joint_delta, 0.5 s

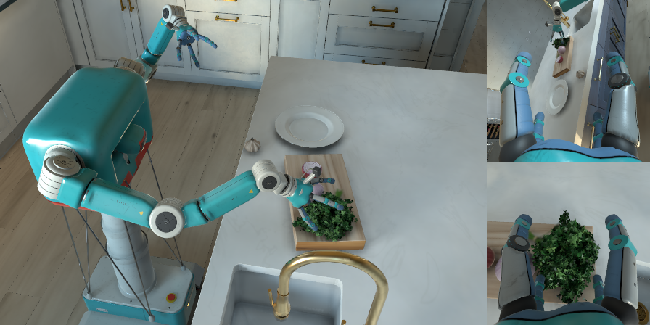R joints 69 15 -18 56 26 -63 148, 756 -129 134, 76 22 -61, -23 -79 -57, 126, tips 0 -73 123, 72 0 123, 0 72 123, -72 0 123. L joints -18 55 74 126 -49 87 -118, 240 427 277, 62 -71 -33, -77 -63 -8, 126, tips 0 73 123, 73 0 123, 0 -73 123, -73 0 123. Torso joints 445. Camera 704 -1046 1105, -14 73 -67, 98 19 -1

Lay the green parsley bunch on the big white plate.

R520473500390500578470500 L500501498500499499500500
